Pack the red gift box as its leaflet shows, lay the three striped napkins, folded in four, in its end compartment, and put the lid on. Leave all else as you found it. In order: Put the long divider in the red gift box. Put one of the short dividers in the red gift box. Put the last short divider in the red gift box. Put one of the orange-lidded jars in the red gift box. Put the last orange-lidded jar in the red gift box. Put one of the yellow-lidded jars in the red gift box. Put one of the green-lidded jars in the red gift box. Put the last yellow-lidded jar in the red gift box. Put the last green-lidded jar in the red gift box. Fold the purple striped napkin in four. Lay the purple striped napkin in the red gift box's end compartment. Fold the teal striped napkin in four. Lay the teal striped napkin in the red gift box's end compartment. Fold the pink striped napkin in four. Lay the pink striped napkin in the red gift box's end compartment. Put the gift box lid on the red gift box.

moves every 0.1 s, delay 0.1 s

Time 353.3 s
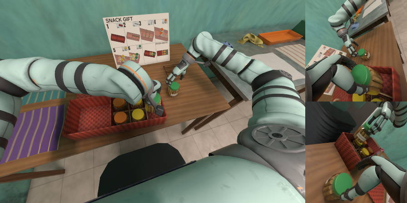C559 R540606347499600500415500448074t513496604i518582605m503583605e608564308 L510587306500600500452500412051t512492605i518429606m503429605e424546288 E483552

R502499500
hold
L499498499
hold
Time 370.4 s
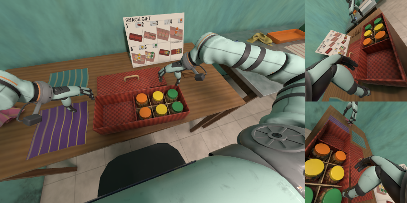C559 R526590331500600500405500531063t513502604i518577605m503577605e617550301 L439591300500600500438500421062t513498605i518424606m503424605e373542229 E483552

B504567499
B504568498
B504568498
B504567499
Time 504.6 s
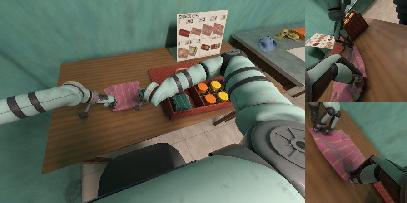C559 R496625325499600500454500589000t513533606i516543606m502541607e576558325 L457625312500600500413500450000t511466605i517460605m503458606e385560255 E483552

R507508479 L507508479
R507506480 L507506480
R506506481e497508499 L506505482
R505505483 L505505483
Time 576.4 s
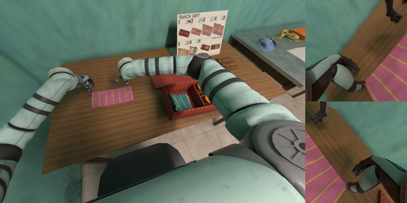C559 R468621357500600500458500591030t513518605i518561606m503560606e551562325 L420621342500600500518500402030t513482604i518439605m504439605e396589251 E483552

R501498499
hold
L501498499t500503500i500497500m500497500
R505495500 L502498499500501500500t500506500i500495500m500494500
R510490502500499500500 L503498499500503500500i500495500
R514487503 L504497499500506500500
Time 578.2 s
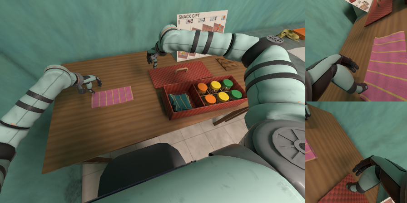C559 R509596369500600500446500584030t513518605i518561606m503560606e589545322 L429619340499600500463500407042t513488604i518434605m504433605e394586251 E483552

R548497513499495500500 L510500498500515500500
R547498513500495500500 L510502497500515500500
R548498512500495500500 L510503497500515500500
R548497512500495500500 L510503498500515499500
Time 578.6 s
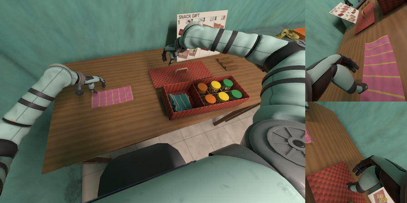C559 R531595375500600500439500579030t513518605i518561606m503560606e604544314 L434620340499600500442500419042t513488604i518434605m504433605e394585253 E483552

R548498513500495499500 L510504498500515499500
R547498513500495499500 L511504497500515500500
R547498512500494500500 L510503497500515500500
R548500512500494500500 L510503497500516500500
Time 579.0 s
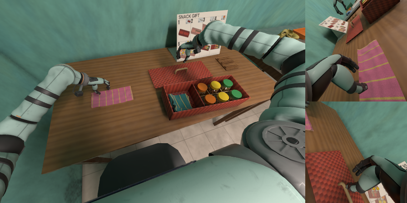C559 R552595382500600500433500574030t513518605i518561606m503560606e612543307 L438623339500600500424500435042t513488604i518434605m504433605e397586256 E483552

R547502512500494500500 L511503498500516500500
R545502511500494499500 L509503498500514500500
R542502510501495499500 L509503498500513500500
R538502509501496499500 L508503497500512500500
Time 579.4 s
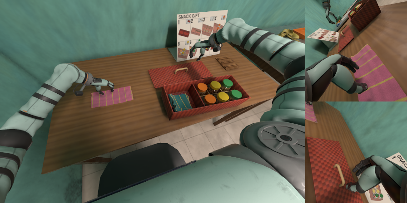C559 R573596387500600500427500568030t513518605i518561606m503560606e615545304 L443625339500600500411500454042t513488604i518434605m504433605e400586260 E483552

R533502508500496499500 L507503497500511500500
R529501507500496499500 L505504498500510500500
R525501506500497500500 L504507498500508500500
R521501504500498500500 L503511498
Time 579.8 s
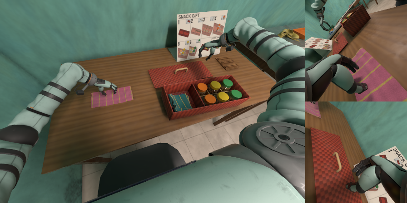C559 R588598392500600500422500563030t513518605i518561606m503560606e613549306 L446627338500600500405500470042t513488604i518434605m504433605e404586263 E483552

R516499503501498499500 L501513498500501500500
R512498502 L500510499
R508499501500499499500 L499507499
R504498500
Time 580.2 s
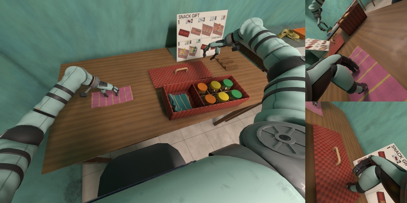C559 R595599394500600500421500561030t513518605i518561606m503560606e610551308 L447633338500600500404500472042t513488604i518434605m504433605e406588264 E483552

hold
R499498498
L500499498
hold
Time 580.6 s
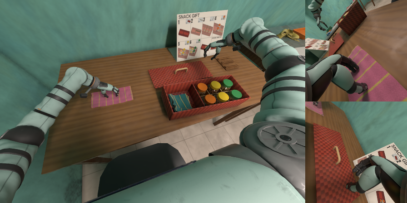C559 R596599394500600500421500561030t513518605i518561606m503560606e609551309 L446633338500600500404500472042t513488604i518434605m504433605e406589263 E483552

hold
R498498498 L499498499
R497497497 L498498499
hold
L499499498
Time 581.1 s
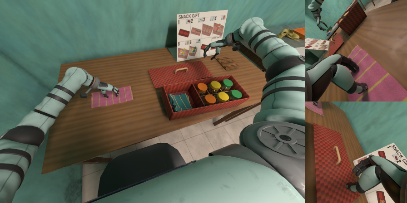C559 R595599394500600500421500561030t513518605i518561606m503560606e609551309 L446633338500600500404500472042t513488604i518434605m504433605e406589263 E483552

hold
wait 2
Lt500495500i500504500m500504500
L500500499t500494500i500505500m500505500
Li500505500m500505500
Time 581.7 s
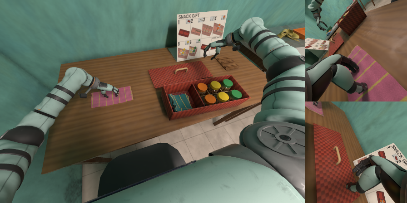C559 R595598394500600500421500561030t513518605i518561606m503560606e609551309 L446634338500600500404500472038t513486604i518435605m504435605e406589263 E483552

L499500498t500496500i500505500m500505500
Lt500496500i500504500m500505500
Li500504500m500505500
Lt500496500i500504500m500505500
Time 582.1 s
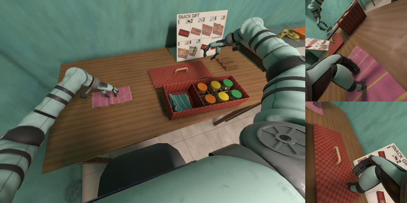C559 R595598394500600500421500561030t513518605i518561606m503560606e609551309 L446634338500600500404500472028t513482604i518441605m504441605e406589263 E483552

Lt500496500i500504500m500505500
Lt500496500i500504500m500505500
Lt500495500i500504500m500505500
Lt500495500i500505500m500505500
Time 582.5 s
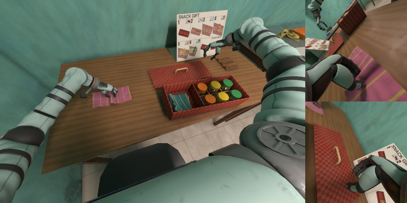C559 R595598394500600500421500561030t513518605i518561606m503560606e609551309 L446634338500600500404500472020t513479605i518445605m504447605e406589263 E483552

Lt500495500i500505500m500505500
Lt500495500i500505500m500505500
Lt500495500i500505500m500505500
Lt500494500i500505500m500505500
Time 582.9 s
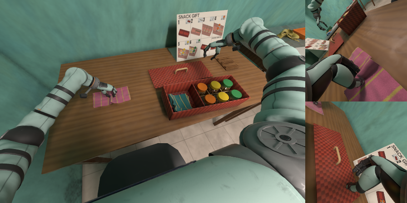C559 R595598394500600500421500561030t513518605i518561606m503560606e609551309 L446634338500600500404500472010t512474605i518451605m504452605e406589263 E483552

Lt500494500i500506500m500505500
Lt500493500i500506500m500506500
Lt500492500i500506499m500506500
L499501499t500493499m500504499
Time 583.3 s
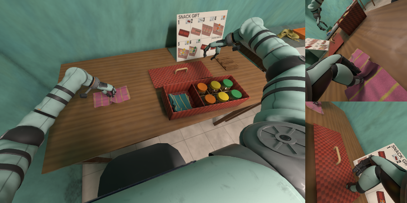C559 R595598394500600500421500561030t513518605i518561606m503560606e609551309 L446633338500600500404500472002t512471606i518456606m504457606e406589263 E483552

Lt501488497i499507498m500505498
Lt501482494i499511496m500507496
Lt502479493i498513495m501508496
hold
Lm501506497
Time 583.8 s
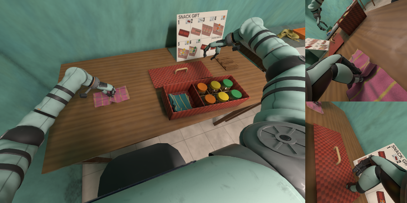C559 R595598394500600500421500561030t513518605i518561606m503560606e609551309 L446633338500600500404500472000t513469606i519459605m503460606e406589264 E483552

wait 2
L499499499
L499496499
L500492499
L500489498t502480493
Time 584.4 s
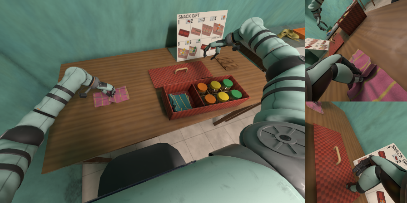C559 R595599394500600500421500561030t513518605i518561606m503560606e609551309 L446633338500600500404500472000t513469606i519459605m504460606e406589263 E483552

L500487498
L500485499
L499484499
L499484499
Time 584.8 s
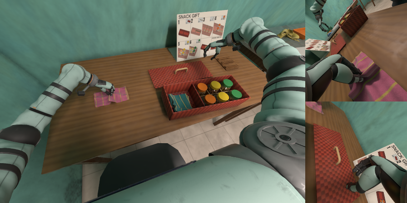C559 R595598394500600500421500561030t513518605i518561606m503560606e609551309 L446628338500600500404500472000t513469606i519459605m504460606e404587264 E483552

L499483499
L500482498
L500482498
L499483499
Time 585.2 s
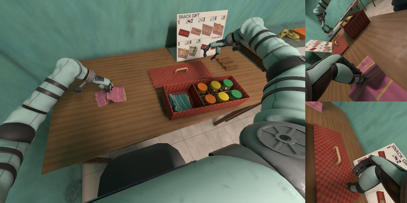C559 R595598394500600500421500561030t513518605i518561606m503560606e609551309 L446621338500600500404500472000t513469606i519459605m504460606e403583264 E483552

L499483499
L500483499
L499483499
L499483498
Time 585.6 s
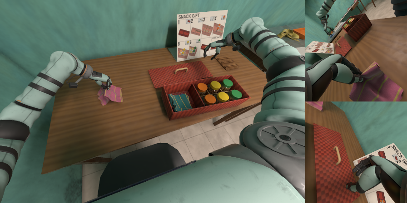C559 R595598394500600500421500561030t513518605i518561606m503560606e609551309 L446614338500600500404500472000t513469606i519459605m504460606e401580265 E483552

L500482498
L500483499
L499484499
L499485499
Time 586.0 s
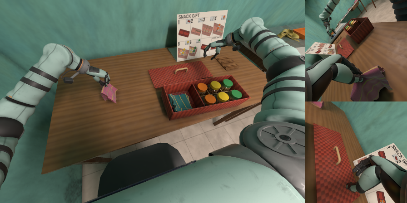C559 R595598394500600500421500561030t513518605i518561606m503560606e609551309 L446606338500600500404500472000t513469606i519459605m504460606e400576266 E483552

L499487498
L499488498
L500490499
L500492499
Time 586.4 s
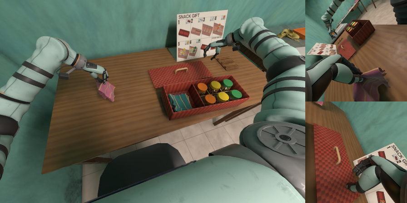C559 R595598394500600500421500561030t513518605i518561606m503560606e609551309 L446601338500600500404500472000t513469606i519459605m504460606e399573267 E483552

hold
L499497498
hold
hold
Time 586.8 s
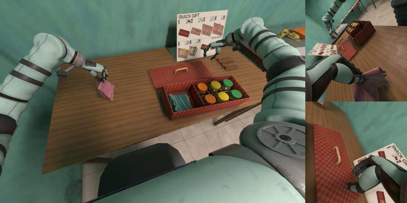C559 R595598394500600500421500561030t513518605i518561606m503560606e609551309 L446599338500600500404500472000t513469606i519459605m504460606e398572267 E483552

hold
hold
hold
hold
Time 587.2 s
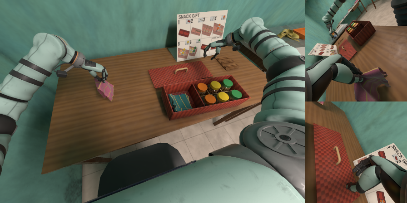C559 R595598394500600500421500561030t513518605i518561606m503560606e609551309 L446599338500600500404500472000t513469606i519459605m504460606e398572267 E483552

hold
hold
hold
hold
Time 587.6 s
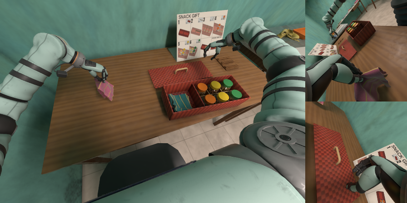C559 R595598394500600500421500561030t513518605i518561606m503560606e609551309 L446599338500600500404500472000t513469606i519459605m504460606e398572267 E483552

hold
hold
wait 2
L501495497
L502490495
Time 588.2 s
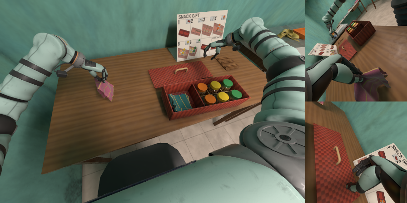C559 R595598394500600500421500561030t513518605i518561606m503560606e609551309 L446599338500600500404500472000t513469606i519459605m504460606e398572267 E483552

L503487494500501500500
L504486493
L504484492
L505482491
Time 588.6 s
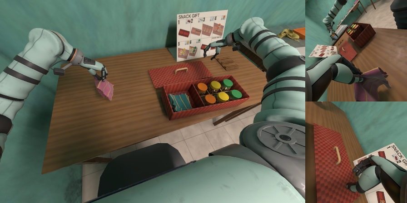C559 R595598394500600500421500561030t513518605i518561606m503560606e609551309 L448594336500600500404500473000t513469606i519459605m504460606e397569267 E483552

L506480489
L506478488e498493501
L507479485500501500500
L509481482
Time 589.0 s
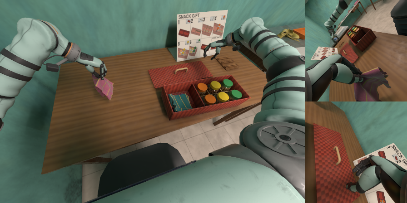C559 R595598394500600500421500561030t513518605i518561606m503560606e609551309 L450586332500600500404500473000t513469606i519459605m504460606e395566267 E483552

L509484480
L509488478
L510490476
L510491476
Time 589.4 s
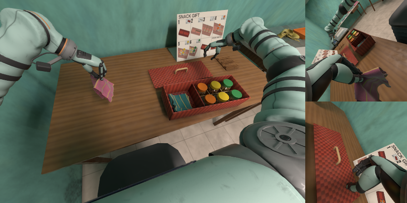C559 R595598394500600500421500561030t513518605i518561606m503560606e609551309 L455579323499600501404499473000t513469606i519459605m504460606e392562265 E483552

L509492477
L509493478
L508493480
L507494482
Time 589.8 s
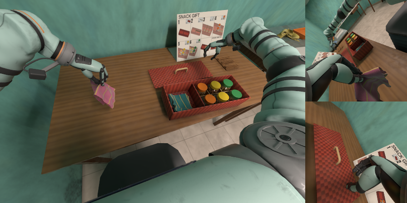C559 R595598394500600500421500561030t513518605i518561606m503560606e609551309 L459576314499600501404499473000t513469606i519459605m504460606e390560262 E483552

L506495484
L505495486
L504495488
L503496491
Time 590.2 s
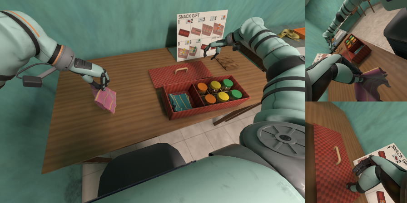C559 R595598394500600500421500561030t513518605i518561606m503560606e609551309 L463574307499600500404500473000t513469606i519459605m504460606e388559261 E483552

L502498494
hold
hold
L499498499
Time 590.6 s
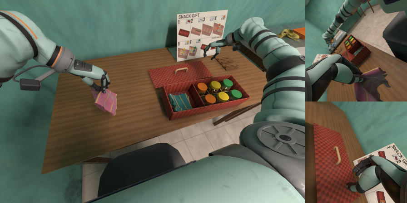C559 R595598394500600500421500561030t513518605i518561606m503560606e609551309 L464574305500600500404500473000t513469606i519459605m504460606e388558260 E483552

hold
hold
hold
R499498498
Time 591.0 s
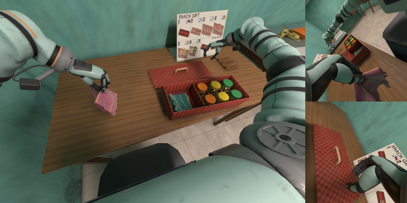C559 R595598394500600500421500561030t513518605i518561606m503560606e609551309 L464574305500600500404500473000t513469606i519459605m504460606e388558260 E483552

R498498498e498497502 B500499500
R497498498 B500497500
R496498497 B500497500
R496498497 B500496500
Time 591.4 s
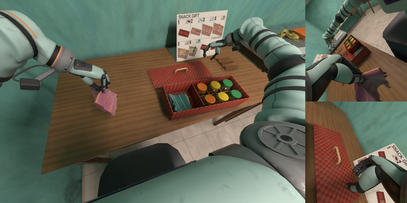C559 R595598394501600500421501561030t513518605i518561606m503560606e610550309 L464574305500600500404500473000t513469606i519459605m504460606e388558260 E483552

R495498497 B500495500
R494498497 B500494500
R493498496 B500493500
R493498496 B500493500
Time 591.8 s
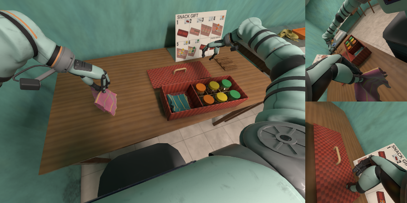C559 R592598393501600500421501561030t513518605i518561606m503560606e610550308 L464574305500600500404500473000t513469606i519459605m504460606e387558260 E483552

R492498496 B500492500
R490498496 B500491500
R490498496 B500490500
R489498495 B500490500
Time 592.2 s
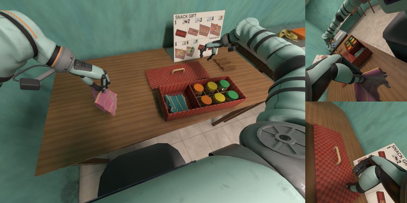C559 R589598392501600500421501561030t513518605i518561606m503560606e612549307 L464574305500600500404500473000t513469606i519459605m504460606e387558260 E483552

R489498495 B500489500
R488498495 B500488500
R488498495 B500488500
R487498495 B500487500
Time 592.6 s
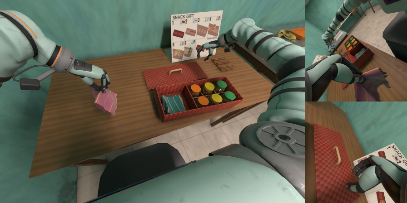C559 R584598390501600500421501561030t513518605i518561606m503560606e613548306 L464574305500600500404500473000t513469606i519459605m504460606e387558260 E483552

R486498494 B500486500
R486499494 B500486500
R486499495 B500486500
R485498494 B500485500
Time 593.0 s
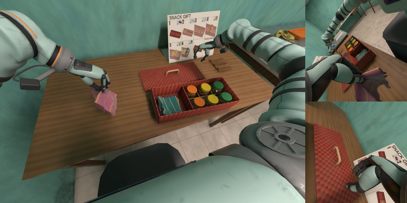C559 R578599388501600500421501561030t513518605i518561606m503560606e613548305 L464574305500600500404500473000t513469606i519459605m504460606e387558260 E483552

R485497494 B500484500
R485498494 B500484500
R484498494 B500484500
R484498494 B500484500
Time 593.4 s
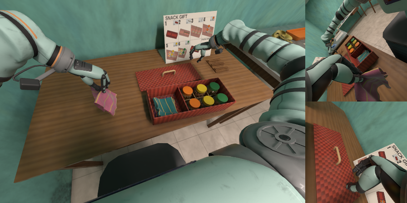C559 R571599386501600500421501561030t513518605i518561606m503560606e613547304 L464574305500600500404500473000t513469606i519459605m504460606e387558260 E483552

R484498494 B500484500
R483498493e497497503 B500483500
R483498493 B500483500
R484498494 B500483500
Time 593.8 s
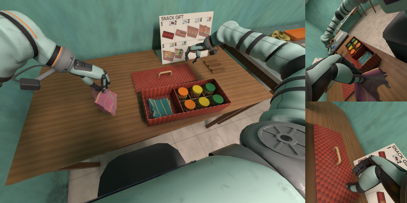C559 R564599384501600500421501561030t513518605i518561606m503560606e613546305 L464574305500600500404500473000t513469606i519459605m504460606e387558260 E483552

R483498494 B500483500
R483498494 B500483500
R484498494 B500484500
R484498494 B500484500
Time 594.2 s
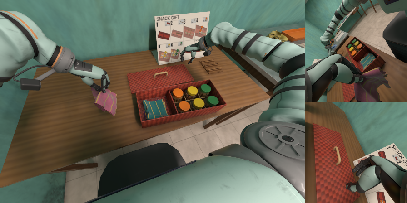C559 R557599382501600500421500561030t513518605i518561606m503560606e612546306 L464574305500600500404500473000t513469606i519459605m504460606e387558260 E483552

R483498493 B500483499
R484498494 B500484500
R485498494 B500484500
R484498494 B500484500
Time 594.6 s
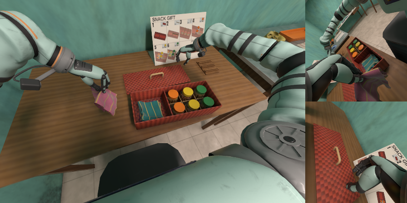C559 R550599379500600500421500561030t513518605i518561606m503560606e611546307 L464574305500600500404500473000t513469606i519459605m504460606e387558260 E483552

R485498494 B500485500
R486498494 B500485500
R485498494 B500486500
R486498495 B500486500
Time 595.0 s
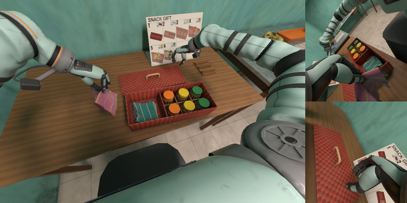C559 R543599377501600500421500561030t513518605i518561606m503560606e609546308 L464574305500600500404500473000t513469606i519459605m504460606e387558260 E483552

R486498495 B500486500
R487499495 B500487500
R489499495 B500488500
R489498495 B500489500
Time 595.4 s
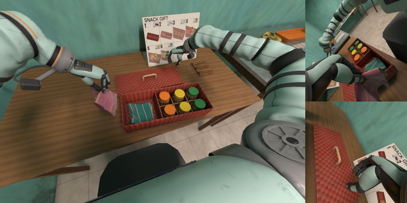C559 R537599375500600500421500561030t513518605i518561606m503560606e607546310 L464574305500600500404500473000t513469606i519459605m504460606e387558260 E483552

R488498495 B500489500
R489498495e494498505 B500490500
R491498496 B500491500
R492498497 B500491500
